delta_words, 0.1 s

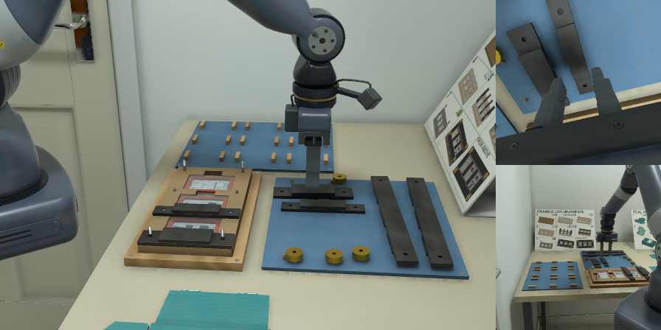R 96 418 918, -1 100 0, -10 0 -100, 32. Base. Camera 480, -1 40 92, 100 2 0

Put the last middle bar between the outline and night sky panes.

R right 13 down 20 near 1 B500500500
